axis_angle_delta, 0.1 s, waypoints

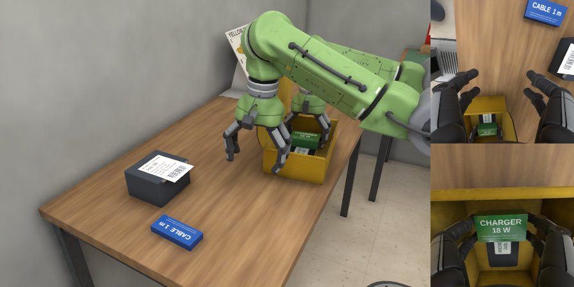R 467 -143 32, 0 0 -100, -100 -5 0, 80, tips 18 -50 147, 18 46 146, -18 47 147, -18 -49 146. L 502 169 135, 9 0 -100, 99 6 9, 84, tips 18 50 147, 18 -50 147, -18 -50 147, -18 50 147. Base. Camera 275 740 512, 43 -76 -48, -88 -47 -5

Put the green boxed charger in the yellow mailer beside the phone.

right position: 0.0 0.1 0.3; gripper: 7.9; thumb: 0.0 -0.1 0.0; index: 0.0 0.1 0.0; middle: 0.0 0.1 0.0; ring: 0.0 -0.1 0.0
left position: 3.6 4.5 -1.7; rotation: -0.08 0.07 0.99 22.2; gripper: 6.7; thumb: 0.0 -0.7 0.0; index: 0.0 1.0 0.0; middle: 0.0 1.0 0.0; ring: 0.0 -0.5 0.0
base: 0.0 0.0 0.0
